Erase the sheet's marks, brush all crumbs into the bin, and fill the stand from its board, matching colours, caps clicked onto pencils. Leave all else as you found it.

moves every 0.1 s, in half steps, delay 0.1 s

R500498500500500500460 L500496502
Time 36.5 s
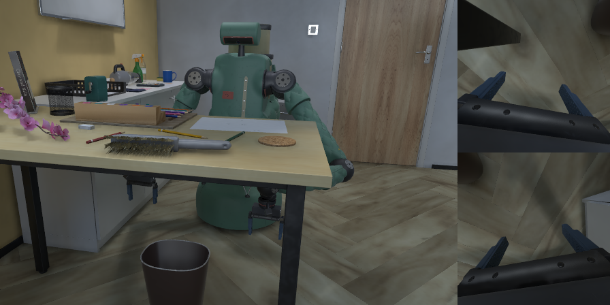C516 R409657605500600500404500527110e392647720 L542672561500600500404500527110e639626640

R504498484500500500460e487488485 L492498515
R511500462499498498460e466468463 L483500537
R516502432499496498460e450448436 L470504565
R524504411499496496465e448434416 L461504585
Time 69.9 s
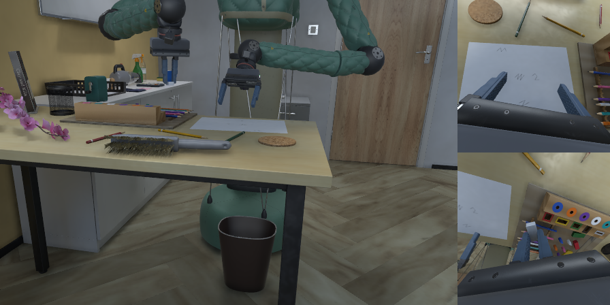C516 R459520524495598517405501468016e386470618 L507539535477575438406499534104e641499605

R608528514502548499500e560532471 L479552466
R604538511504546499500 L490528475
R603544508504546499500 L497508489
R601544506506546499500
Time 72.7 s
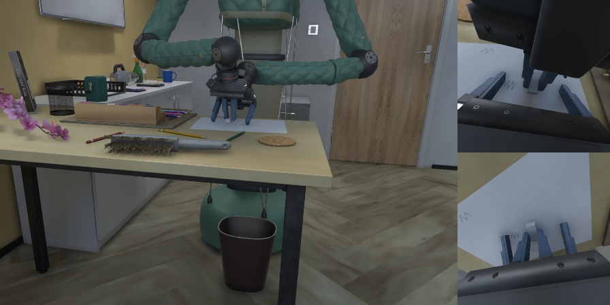C516 R504549531508597523407500536016e420493616 L503550529474567431407500536110e636502609

R500508500 L502524500
R500510502
hold
hold
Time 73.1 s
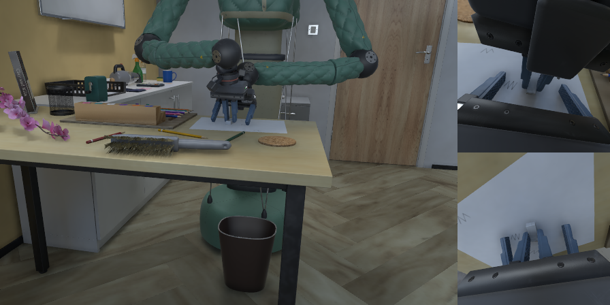C516 R504551531508597523407500536016e421493616 L503550529474566430407500536110e636502608

hold
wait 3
R502500499
R518500494e514496483
R529500491
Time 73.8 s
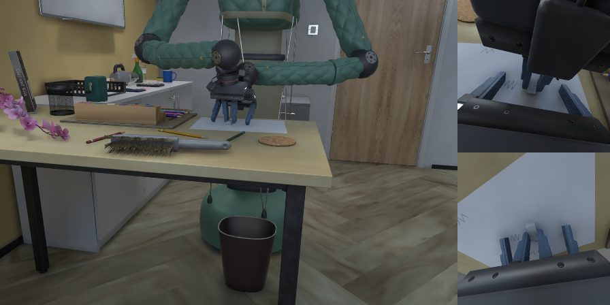C516 R505551531509597523407500535016e422493615 L503550529473566430407500536110e636502608

R509500498
R477500509
R455500518
R454500520
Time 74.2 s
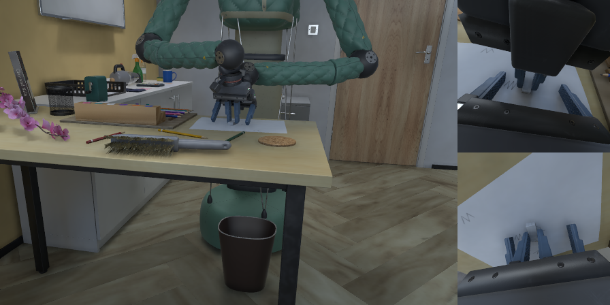C516 R506551530508597523407499536016e421493615 L503550529473566430407500536110e636502608

R486500507
R522500493
R547500485 L502524500
R547500485
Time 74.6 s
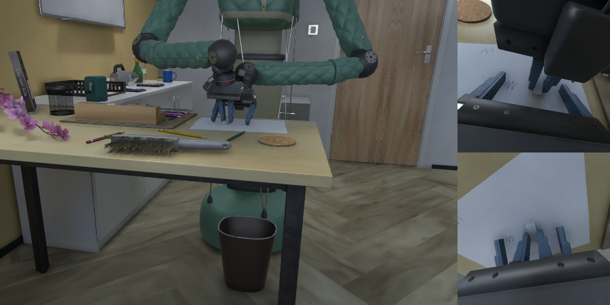C516 R504551531508597523407499536016e421493615 L503550529474566430407500535110e636502608

R515500496
R477500511
R454500520
R454500520
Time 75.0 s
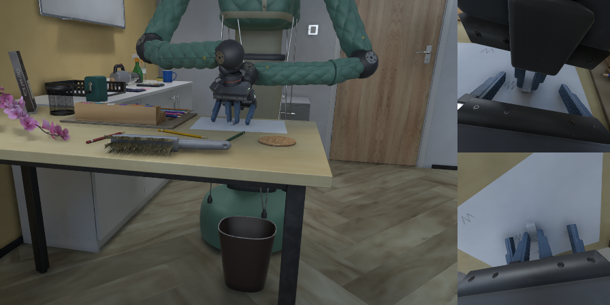C516 R505551531508597523407500536016e420493617 L503550529473566430407500536110e636502608

R486500507
R523500491
R545500482e539498468
R545500484e536498472
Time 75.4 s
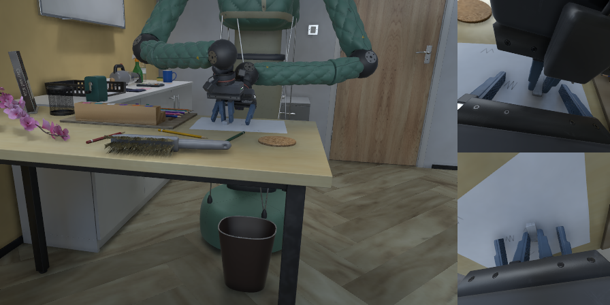C516 R504551531508597523407499536016e421493615 L503550529473566430407500535110e636502608

R515500497e511498490
R477500511
R452500519
R454500520
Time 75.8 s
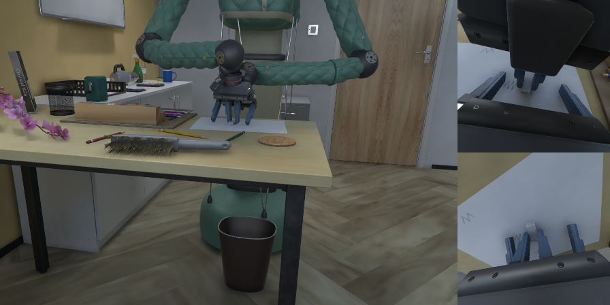C516 R505551531508597523407500536016e419493617 L503550529473566430407500536110e636502608

R486500507
R523500491
R545500482
R545500484
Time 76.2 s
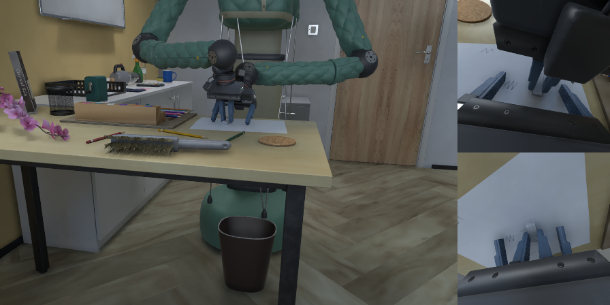C516 R504551531508597523407500536016e421493615 L503550529473566430407500535110e636502608

R515500497
R477500511
R454500520
R454500520
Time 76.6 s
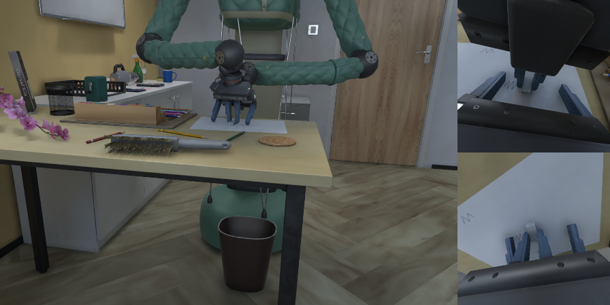C516 R505551531508597523407500536016e420493617 L503550529473566430407500536110e636502608

R484500506
R518500492
R525500490
hold
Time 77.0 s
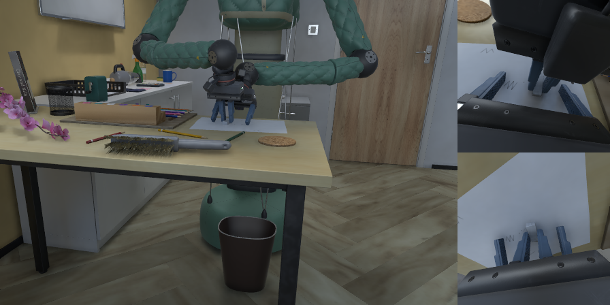C516 R503551531508597523407499536016e420493616 L503550529473566430407500535110e636502608

R504500499
hold
hold
hold
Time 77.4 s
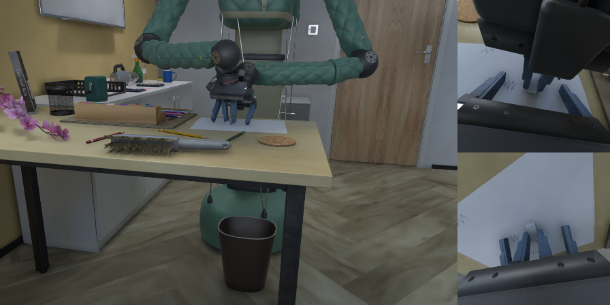C516 R504551531508597523407499536016e421493616 L503550529474566430407500535110e636502608

hold
hold
hold
hold
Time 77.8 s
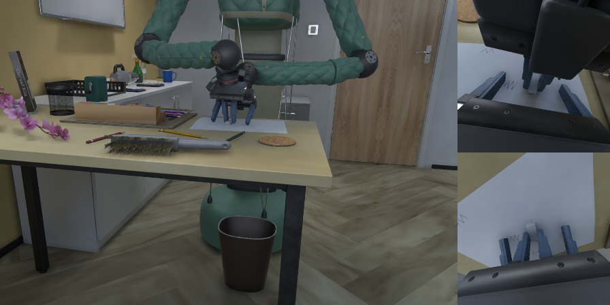C516 R504551531508597523407499536016e421493616 L503550529473566430407500535110e636502608

R522500495
R533500490
R515500497e509498488
R477500509
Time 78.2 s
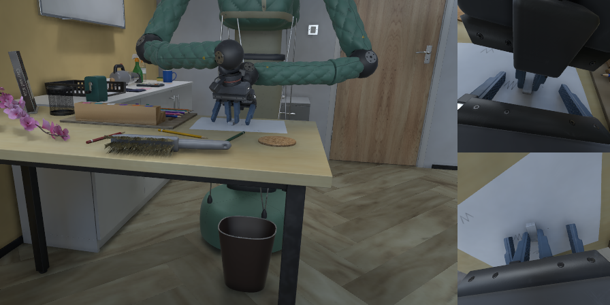C516 R508551530508597523407499535016e423493614 L503550529473566430407500536110e636502608

R455500518
R455500518
R486500507
R522500493
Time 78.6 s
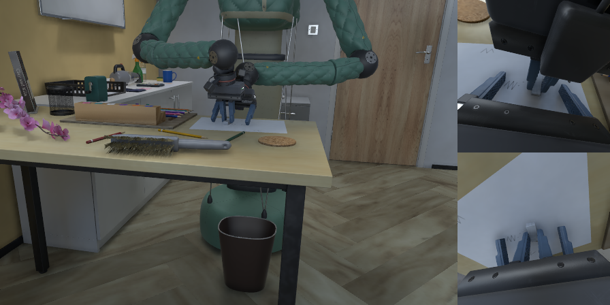C516 R501551532509597523407500536016e418493618 L503550529473566430407500535110e636502608

R545500484
R545500482
R514500495
R477500511
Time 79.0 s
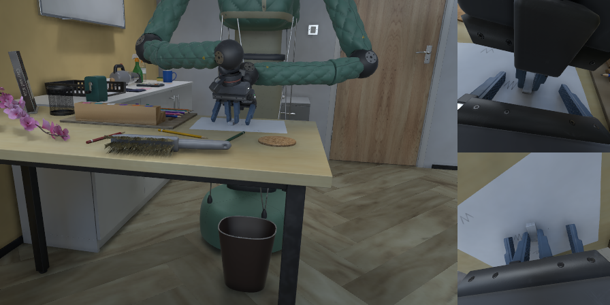C516 R508551529508597523407499536016e423493614 L503550529473566430407500536110e636502608

R454500520
R454500520
R486500505
R523500491
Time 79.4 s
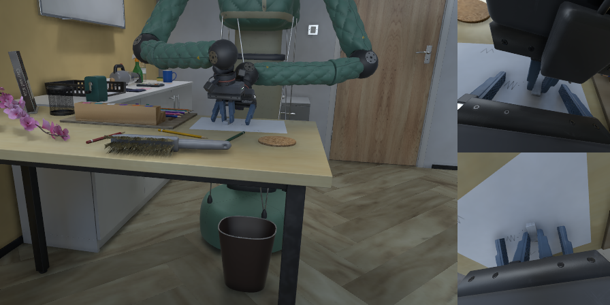C516 R501551533509597523407500536016e418493618 L503550529473566430407500535110e636502608

R545500482
R545500484e536498472
R513500497
R479500509
